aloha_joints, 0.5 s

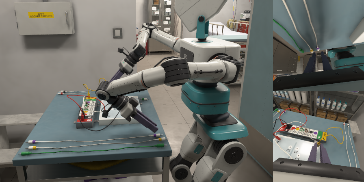R joints 119 43 -117 125 -121 65 -92, 533 -157 111, 67 4 -74, 6 -100 0, 13. L joints 102 34 -122 77 -47 109 -145, 355 252 47, -75 3 -66, -4 -100 0, 23. Torso joints 333. Base. Camera 530 1158 523, -11 -94 -32, -99 12 -2
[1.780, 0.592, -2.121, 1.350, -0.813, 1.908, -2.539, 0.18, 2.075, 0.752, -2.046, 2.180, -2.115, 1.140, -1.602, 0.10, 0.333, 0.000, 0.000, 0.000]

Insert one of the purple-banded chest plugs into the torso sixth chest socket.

[1.770, 0.596, -2.122, 1.364, -0.829, 1.887, -2.536, 0.18, 2.002, 0.710, -2.096, 2.143, -2.208, 1.100, -1.537, 0.00, 0.333, 0.000, 0.000, 0.000]
